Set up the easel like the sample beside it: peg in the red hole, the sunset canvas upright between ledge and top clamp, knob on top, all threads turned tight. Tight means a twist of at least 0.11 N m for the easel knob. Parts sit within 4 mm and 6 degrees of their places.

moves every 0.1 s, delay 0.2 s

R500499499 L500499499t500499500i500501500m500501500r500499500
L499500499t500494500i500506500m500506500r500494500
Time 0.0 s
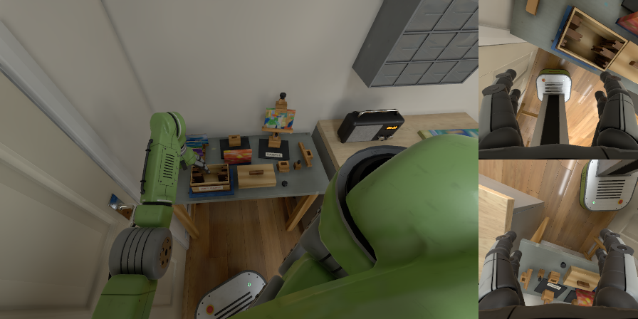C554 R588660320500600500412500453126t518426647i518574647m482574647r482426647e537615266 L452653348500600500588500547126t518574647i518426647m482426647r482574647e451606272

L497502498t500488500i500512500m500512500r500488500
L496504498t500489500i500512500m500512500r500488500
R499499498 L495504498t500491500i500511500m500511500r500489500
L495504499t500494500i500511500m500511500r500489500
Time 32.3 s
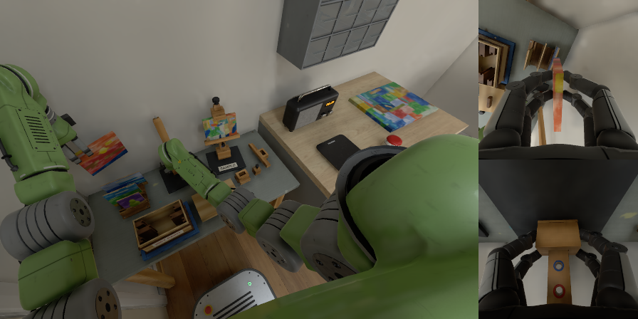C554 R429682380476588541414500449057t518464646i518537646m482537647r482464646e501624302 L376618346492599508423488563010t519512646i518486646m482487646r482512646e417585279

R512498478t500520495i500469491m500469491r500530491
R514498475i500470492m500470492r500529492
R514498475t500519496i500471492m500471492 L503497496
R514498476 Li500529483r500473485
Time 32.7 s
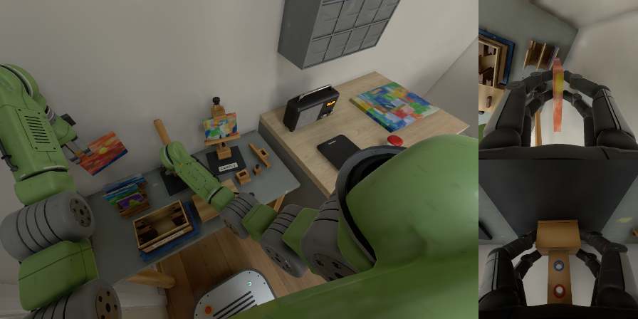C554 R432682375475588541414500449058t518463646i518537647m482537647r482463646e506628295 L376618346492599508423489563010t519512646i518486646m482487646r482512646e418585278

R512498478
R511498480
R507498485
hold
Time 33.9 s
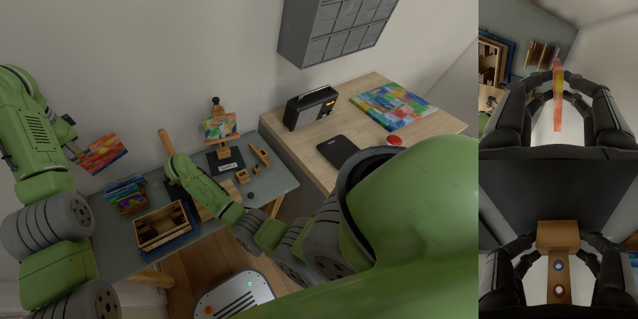C554 R437682365475588541414500449061t518461646i518539647m482539647r482461647e512632289 L376618346492599508423488563010t519512646i518486645m482487646r482513646e417585279

R501497499t500495500i500505500m500505500r500495500
R503491497t500494500i500506500m500506500r500493500
R504486494r500495500
R505484493
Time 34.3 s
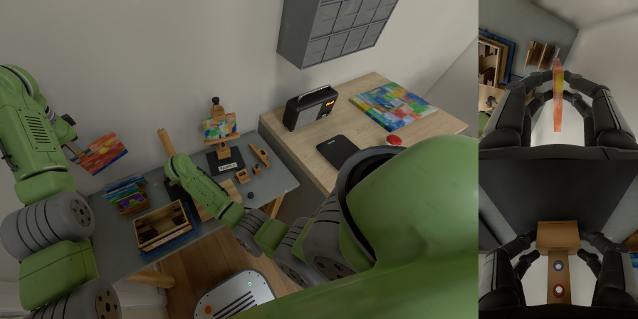C554 R437681365476588541414500449068t518458646i518542647m482542647r482458647e512632289 L376618346492599508423488563010t519512646i518486645m482487646r482513646e417585279

R505486493i500501500m500501500
R503490496
hold
hold
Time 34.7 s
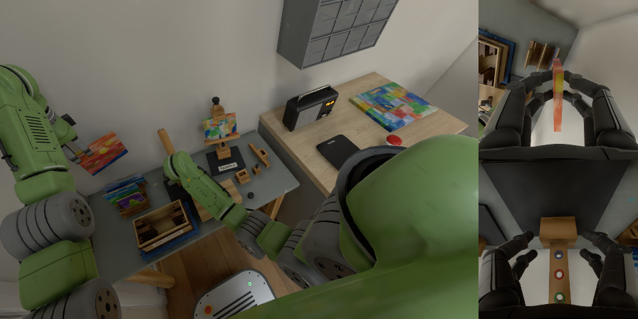C554 R439676362475588541414500449075t518454646i518545647m482545647r482455647e513633288 L375618346492599508423488563010t519512646i518486645m482487646r482513646e417585279

hold
R501499499
hold
hold
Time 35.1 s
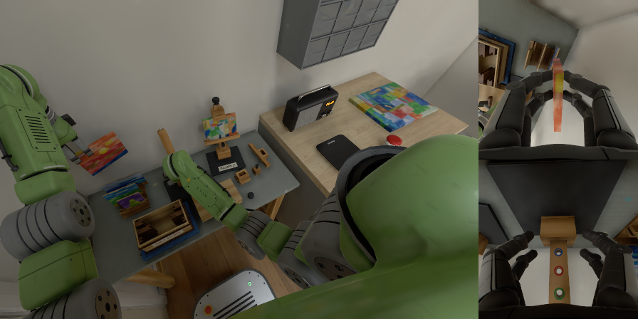C554 R439675362476588541414500449075t518454646i518545647m482545647r482455647e513632288 L376618346492599508423488563010t519512646i518486645m482487646r482513646e417585279

hold
R509494489501502500500t500506500i500494500m500495500r500506500
R520488480501504499500t500511500i500489500m500489500r500511500
R536484479501507499500t500512500i500488500m500488500r500512500
R548482485501509499500t500512500i500488500m500488500r500512500
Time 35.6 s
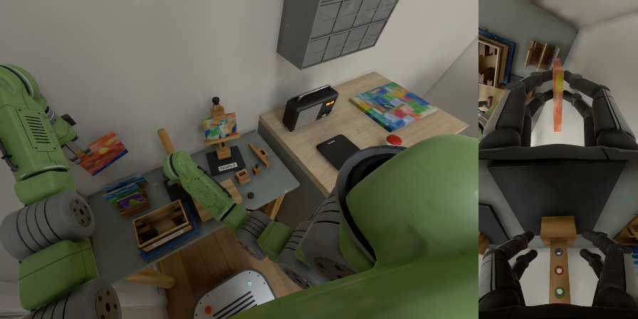C554 R441674359476588542413500450069t518457646i518543647m482543647r482457647e517634284 L376618346492599508423489563010t519512646i518486645m482487646r482513646e417585279

R557484498501509499500t500512500i500488500m500488500r500512500
R560487511501509499500t500503499i500495499m500495499r500505499
R561491521501509499500t500512497i500481495m500481495r500519495
R559493525501509499500t500503500i500496500m500496500r500504500
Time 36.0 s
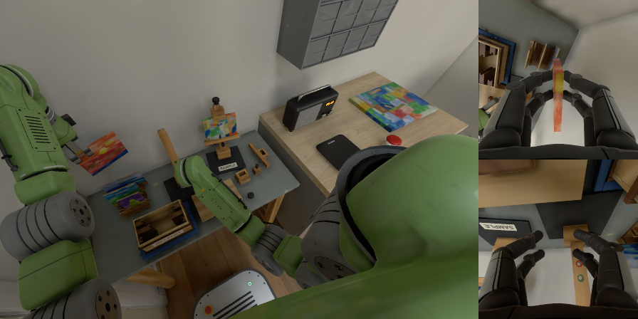C554 R461667356482587545408502461039t518473647i518528647m482529647r482472647e528636278 L375618346492599508423488563010t519512646i518486645m482487646r482513646e417585280

R559495528500508499500t500506499i500491498m500491498r500509498
R558495529500509500500t500515495i500481493m500480493r500519493
R558497528500510500500t500498501i500504501m500503501r500496501
R558498528500511500500i500509503r500491503
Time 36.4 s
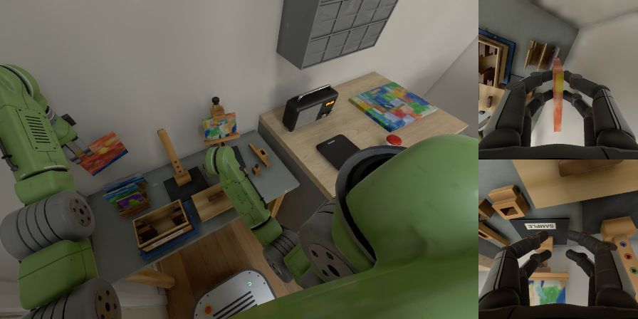C554 R485665367488587547404502471023t518479645i518518645m482519645r482482645e533636276 L375618346492599508423488563010t519512646i518486645m482487646r482513646e417585279

R558500526499512500500
R555502521499514500500r500494502
R546503513499514500500
R534502507500513500500
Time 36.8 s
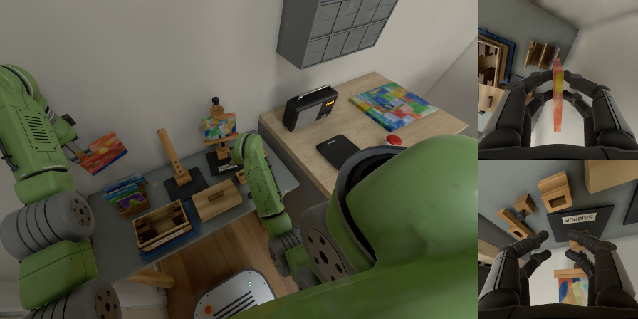C554 R509665378494588547401500487030t518477646i518522646m482522646r482478646e535636279 L375618346491599508423488563010t519512646i518486645m482487646r482513646e417585280

R520501502500508500500
R508500500
hold
hold
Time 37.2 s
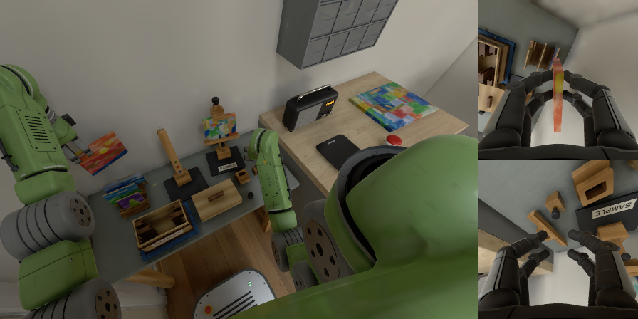C554 R521666381500588547400499501031t518476646i518523646m482523646r482477647e536636280 L375618346491599508423488563010t519512646i518486645m482487646r482513646e417585279

R500500499500501500500
Li500529484
R501499499
R501500499
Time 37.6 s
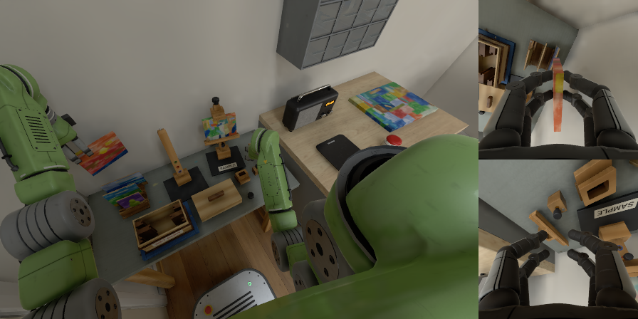C554 R521666381501588547400500502031t518476646i518523646m482523646r482477647e536636280 L375618346491599508423488563010t519512646i518486645m482487646r482513646e417585279

R501509498
R500518497
R500522497
R500520498
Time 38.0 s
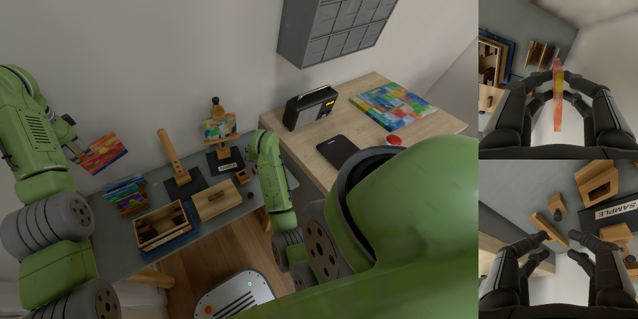C554 R521669381501588547400500502031t518476646i518523646m482523646r482477647e536637279 L375618346491599508423488563010t519512646i518486646m482487646r482513646e417585280

R500516499
R500511499
hold
R501501499
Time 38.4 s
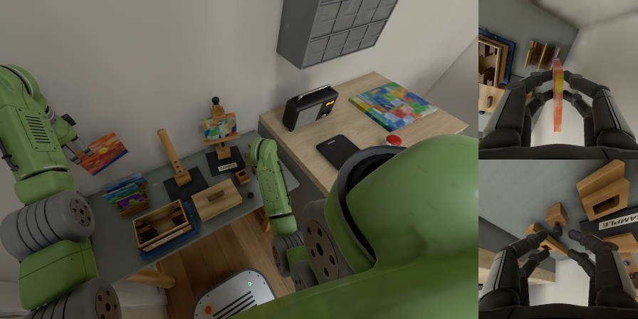C554 R521677380501588547400500502031t518476646i518523646m482523646r482477647e537638277 L375618346491599508423488563010t519512646i518486646m482487646r482513646e417585279

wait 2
Rt500503500i500498500m500498500r500503500
Rt500508500i500492500m500493500r500509500
Rt500512500i500489500m500489500r500512500
Rt500503499i500496499m500496499r500505498
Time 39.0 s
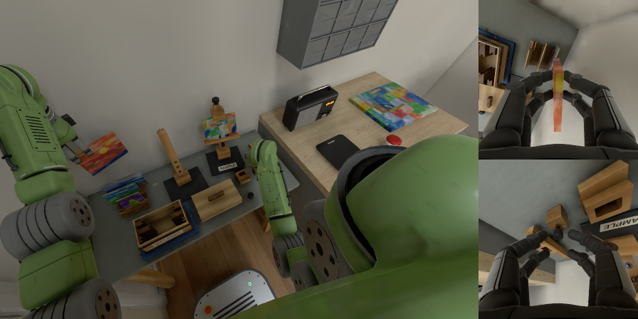C554 R521677380501588547400500502026t518479646i518521646m482521646r482479647e537638277 L375618346491599508423488563010t519512646i518486646m482487646r482513646e417585279

Rt500512495i500483493m500482493r500518492
Rt501500500i500501500m500497500r500503500
Rt500505499i500493498m500494499r500506499
Rt500515494i500479491m500485493r500515493
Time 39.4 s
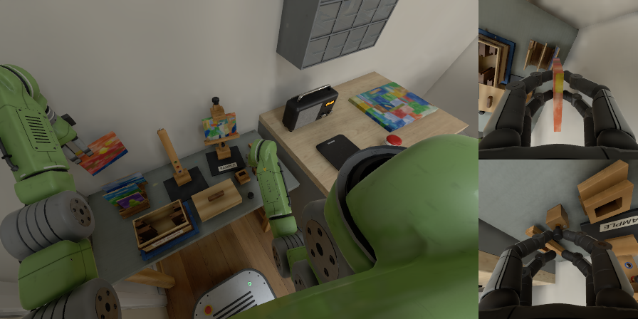C554 R521677380501588547400500502012t518486645i518514645m482508643r482493643e537638277 L375618346491599508423488563010t519512646i518486646m482487646r482513646e417585279

Rt500525486i500465479m500471481r500529480
Rt500523487i500467480m500474483r500526483
Rt500523488i500468482m500476485r500524485
Rt500522489i500469483m500477487r500523487
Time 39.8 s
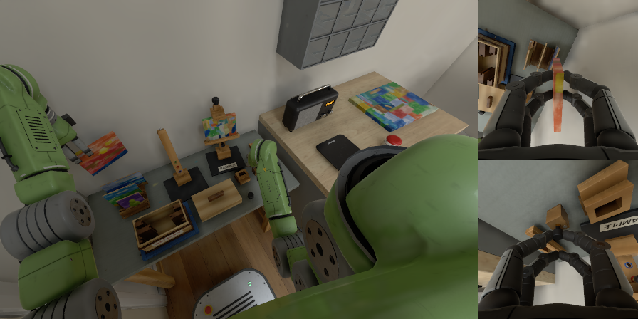C554 R521677380501588547400500502009t519488645i518513645m482506642r482496642e537638277 L375618346491599508423488563010t519512646i518486646m482487646r482513646e417585279

hold
R500498499t500521490i500470484m500478488r500522488
R500491499
R500482499t500520490i500471485m500479488r500521488
R500476499t500519491i500473486m500481489r500519489
R499474498500499498500t500518492i500474487m500482490r500518490
